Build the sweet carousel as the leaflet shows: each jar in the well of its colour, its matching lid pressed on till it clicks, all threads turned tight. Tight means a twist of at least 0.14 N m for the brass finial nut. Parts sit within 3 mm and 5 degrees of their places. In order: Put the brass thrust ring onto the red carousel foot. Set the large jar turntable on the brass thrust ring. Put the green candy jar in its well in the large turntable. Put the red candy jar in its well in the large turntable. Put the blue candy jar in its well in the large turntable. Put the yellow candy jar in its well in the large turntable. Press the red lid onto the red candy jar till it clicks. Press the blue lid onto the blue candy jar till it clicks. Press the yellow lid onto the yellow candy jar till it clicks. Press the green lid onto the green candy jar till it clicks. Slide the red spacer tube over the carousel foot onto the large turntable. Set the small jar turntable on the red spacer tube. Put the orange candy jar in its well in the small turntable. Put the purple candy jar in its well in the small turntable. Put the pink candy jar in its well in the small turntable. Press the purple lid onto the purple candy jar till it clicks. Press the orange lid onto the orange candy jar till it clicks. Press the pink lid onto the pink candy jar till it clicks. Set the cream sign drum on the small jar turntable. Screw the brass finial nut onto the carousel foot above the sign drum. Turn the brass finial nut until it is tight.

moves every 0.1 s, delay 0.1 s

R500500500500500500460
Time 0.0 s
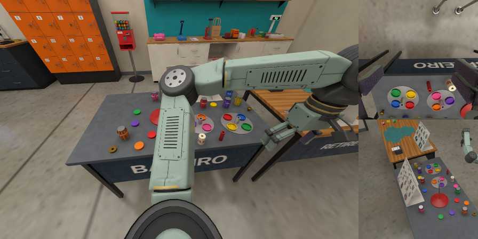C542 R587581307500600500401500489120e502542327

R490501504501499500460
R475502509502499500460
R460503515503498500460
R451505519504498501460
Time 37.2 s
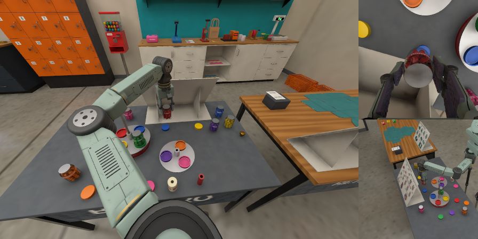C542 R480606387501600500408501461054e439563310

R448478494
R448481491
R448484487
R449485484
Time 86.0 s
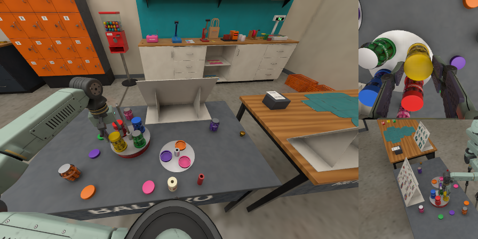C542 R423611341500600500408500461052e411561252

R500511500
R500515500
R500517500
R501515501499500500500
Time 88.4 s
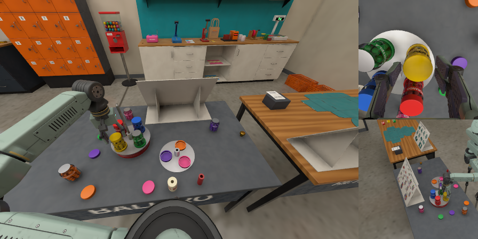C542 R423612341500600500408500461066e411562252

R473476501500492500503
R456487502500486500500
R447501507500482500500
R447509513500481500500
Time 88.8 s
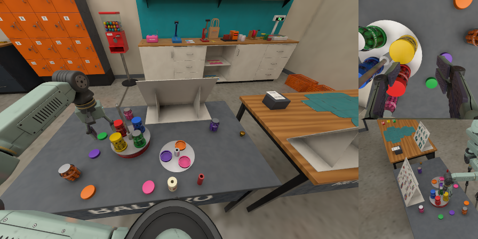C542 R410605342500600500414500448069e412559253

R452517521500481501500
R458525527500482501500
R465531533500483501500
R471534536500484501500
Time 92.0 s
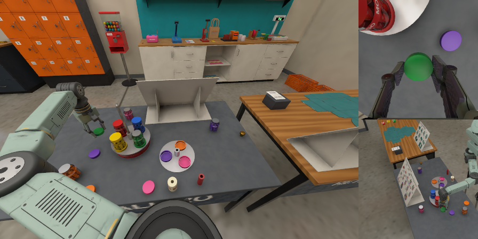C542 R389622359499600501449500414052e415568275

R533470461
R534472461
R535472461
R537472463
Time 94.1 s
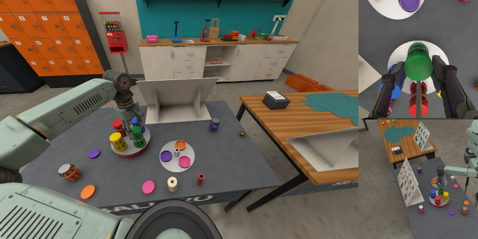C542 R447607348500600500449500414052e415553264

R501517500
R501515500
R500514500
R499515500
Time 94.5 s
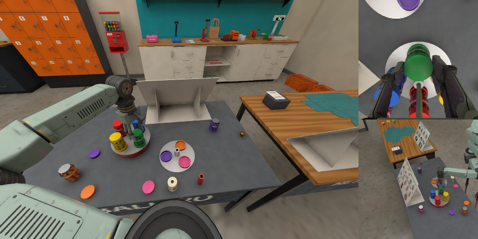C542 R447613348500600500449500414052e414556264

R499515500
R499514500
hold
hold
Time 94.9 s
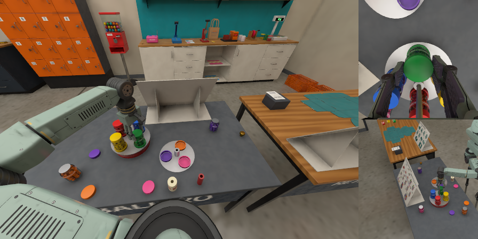C542 R447614348500600501449500414052e414556264

R499506500
R499500500
R499496501
R499492500
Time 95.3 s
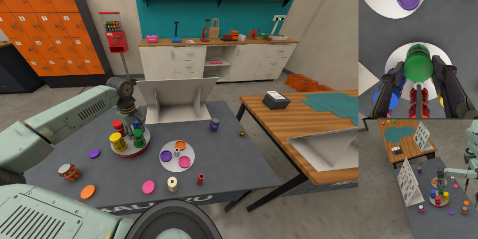C542 R447613348500600500449500414052e414556264

R500493500
hold
hold
R499499500
hold
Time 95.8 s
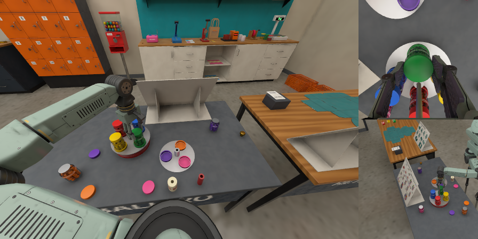C542 R447612348500600500449500414052e414555264

R500502500
R500505500500500500514
hold
R500501500
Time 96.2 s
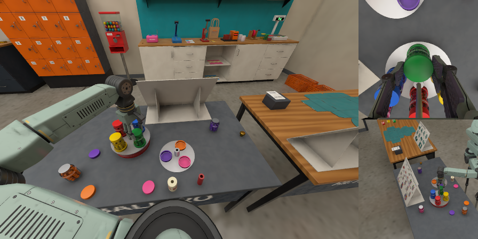C542 R447612348500600500449500414052e414556264

hold
hold
hold
R500498500500500500474
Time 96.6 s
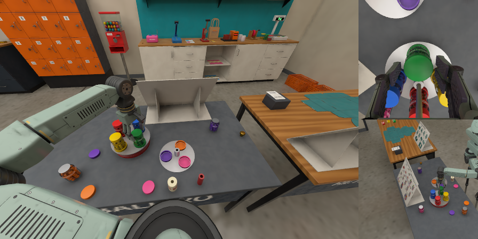C542 R447613348500600500449500414066e414556264

R503485498500499500500e503488499
R507472496501497501500
R521467488502492504500
R534474480503487506500e506482496
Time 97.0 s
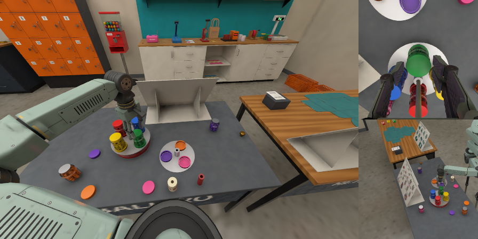C542 R449606347499600501451501413051e415552263

R543481475503484508500e506486501
R545487474503483508500e508484506
R546494473502482509500e508488515
R545500473502482508500e512489523
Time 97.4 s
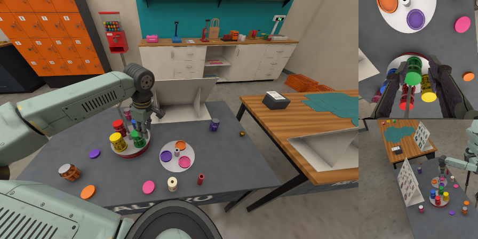C542 R467598337487599504472500404040e418544263

R544505474501483508500e512495531
R545508473500483508500e517491537
R544511474500483508500e521495545
R544512474499483509500e528492549
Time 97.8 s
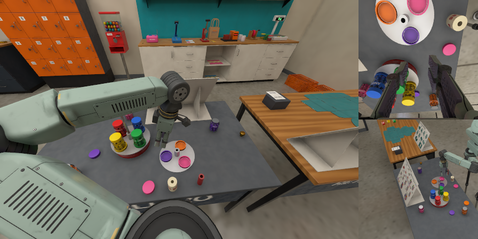C542 R485600326474597501496500400040e423540274

R546514473499482508500e534497554
R545515473498482508500e539496552
R546517472498482508500e544504555
R545518473498483508500e549506552
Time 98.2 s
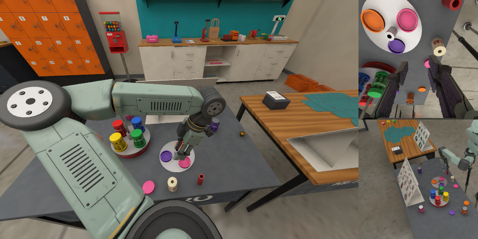C542 R503606315463592492521500402040e437538295

R544520474497483508500e549516551
R542522475496483507500e549516544
R534524479497486505500e542514532
R523523486498491503500
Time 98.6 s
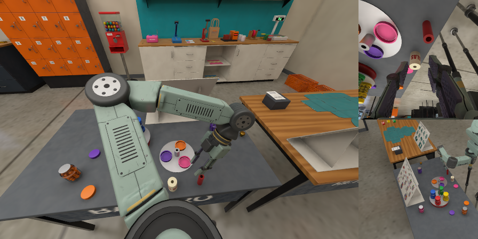C542 R521615304455587479543500410040e457542316

R511515493499495501500
R504506498
hold
hold
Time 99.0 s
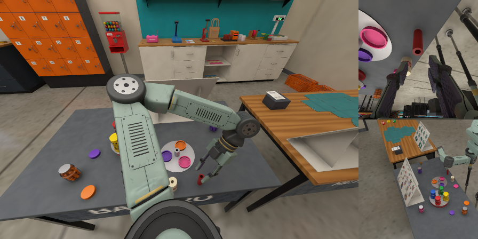C542 R525620301455586475549500413040e466545322

R500509501
R500518502
R500526501
R500527500
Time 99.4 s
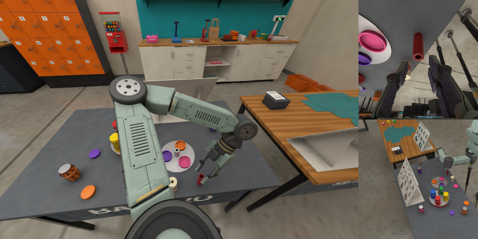C542 R525625302455586475549500413040e466547323

R500522500
R500516500500500499460
R500509501
R499504500
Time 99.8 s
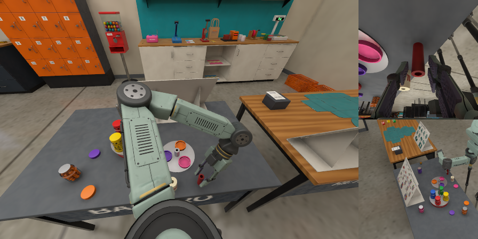C542 R525633302455586475549499413036e467552325

R500501500
hold
hold
hold
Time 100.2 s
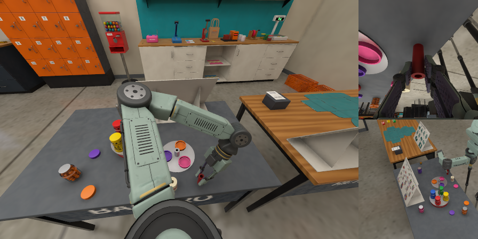C542 R525634302456586475549499413023e467552325

hold
R499497501
R497484502500501500500
R492469505500502500500
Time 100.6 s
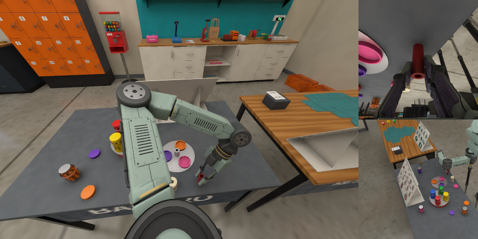C542 R525633302456586475549499413023e467552325

R480461511500506501500
R469461518500508501500
R461463523500510501500
R458466525500511501500
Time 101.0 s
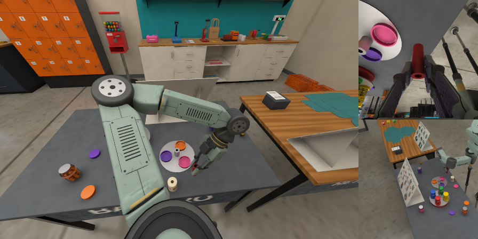C542 R516617307454586479541500409023e459544318

R457468525500511501500
R457468525500511501500
R456467526500511501500
R456467526500512501500
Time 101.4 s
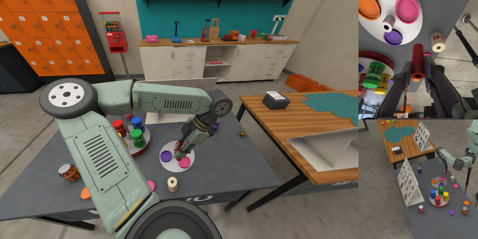C542 R499604317451586486527500404023e443541305

R457467526500512501500e477489464
R457467526500511501500e482482461
R457467525501511501500e486482462
R457468525501511501500e487487466
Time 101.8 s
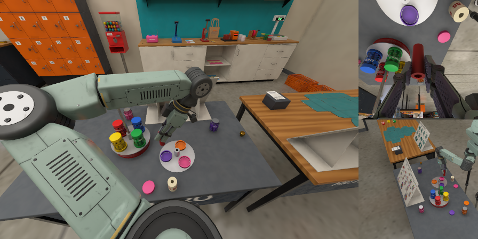C542 R481590328450586494511500401023e433537290

R458469525500511501500e489491470
R457467526500512501500e491495474
R458468526500512501500e491499479
R458468526501511500500e492501483
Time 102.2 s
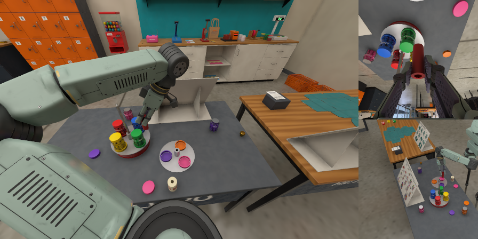C542 R464577338449586502495500400023e429533277

R457468526501511500500
R458468525501511501500
R457468526500511501500
R457470526500511501500
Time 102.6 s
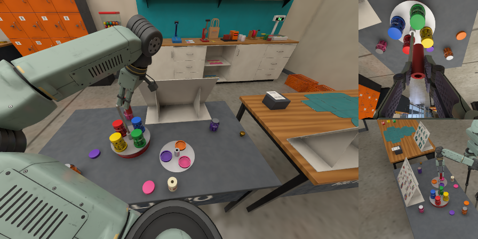C542 R446564348450586510480500402023e426534271

R463482523501510501500
R472495517501508501500
R485502510
hold
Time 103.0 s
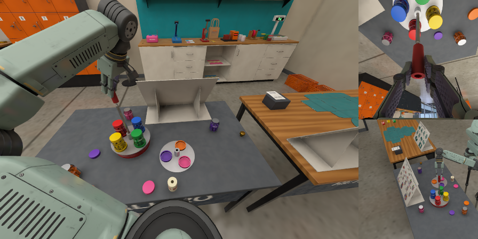C542 R433558356452586516468500405023e425535270

R500500501
hold
R500501500
R501507500
R501513500
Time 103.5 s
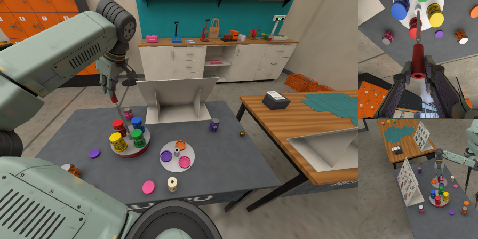C542 R432558357452586516468500405023e425535270

R500515500
R500516499
R500518499
R500522500
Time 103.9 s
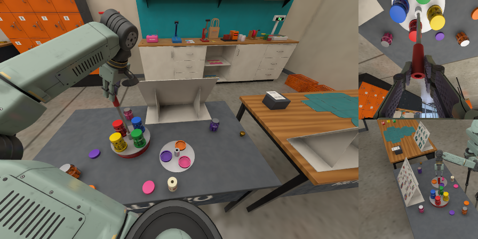C542 R432564357452586516468500405023e423538269

R500533501
R501543500
R501548500e489524499
R500549500e490525500
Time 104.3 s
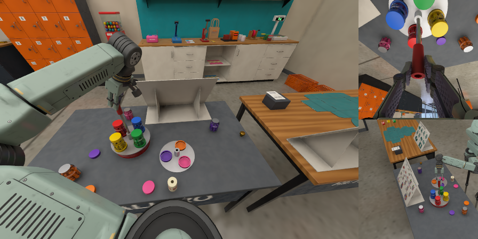C542 R432577357451586516468500405023e420543269

R500549501e491524500
R501549500e492522500
R501544500e493520500
R500537500e495517501
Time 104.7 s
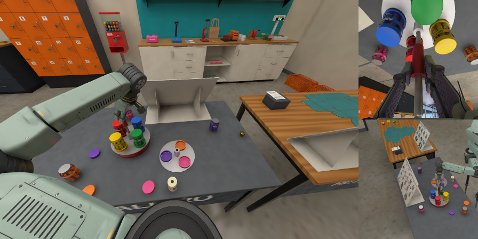C542 R432597357451586517468500405023e416553269

R500525500
R501517500
hold
hold
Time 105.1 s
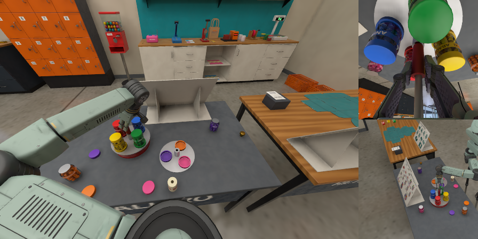C542 R432609357451586516468500405023e415558269

R500500501
hold
R500500501500501500515
hold
hold
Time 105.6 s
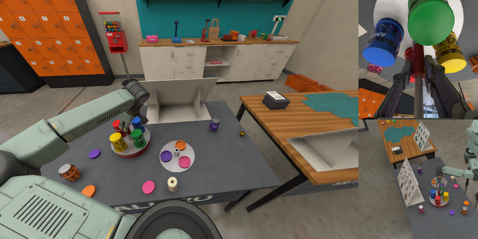C542 R432610357452586517467500406026e415559269

hold
R500500499
hold
R501498499
